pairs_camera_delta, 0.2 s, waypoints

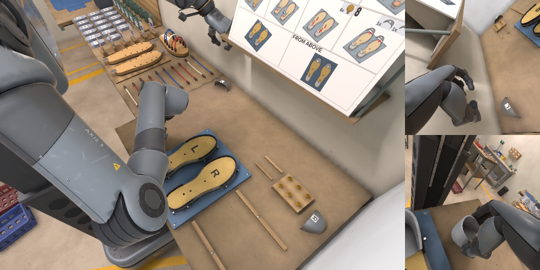R -170 1 786, 6 61 79, -91 -29 29, 49, tips 17 12 124, 26 78 125, 6 78 125, -13 42 57. L 82 -351 855, 21 46 86, -79 -43 43, 12, tips 17 -26 107, 26 -66 109, 6 -44 75, -13 -40 66. Base. Camera 1529, -6 -60 -79

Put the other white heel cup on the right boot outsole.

R: position x=+39 y=+9 z=-31 rotation rx=+0.3 ry=+3.3 rz=+4.4 grip=-14 thumb thumb_x=+0 thumb_y=+11 thumb_z=-1 index index_x=-1 index_y=-6 index_z=-1 middle middle_x=+0 middle_y=-6 middle_z=-1 ring ring_x=+0 ring_y=+0 ring_z=+0 | L: position x=+1 y=+0 z=+0 rotation rx=-0.3 ry=-0.2 rz=+0.5 grip=+1 thumb thumb_x=+0 thumb_y=+0 thumb_z=+0 index index_x=+0 index_y=+0 index_z=+0 middle middle_x=+0 middle_y=+0 middle_z=+0 ring ring_x=+0 ring_y=+0 ring_z=-1 | base forward=+0 left=+0 turn_left=+0.0
